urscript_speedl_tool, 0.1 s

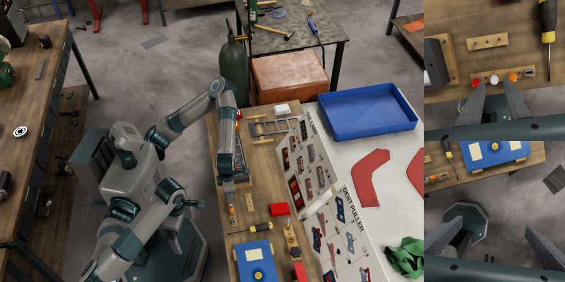R -227 1195 640, 0 100 0, -27 0 -96, 128. L -76 1461 948, 0 100 0, 11 0 -99, 36. Base. Camera 1541, -8 75 66, 99 11 0

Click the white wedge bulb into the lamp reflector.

speedl(in_tool([0.000, 0.000, 0.000, 0.00, 0.00, 0.00]), a=5) # right
rq_move(0) # right
speedl(in_tool([0.000, 0.000, 0.074, 0.00, 0.00, 0.00]), a=5) # left
rq_move(183) # left
set_base([0.000, 0.000, 0.00])
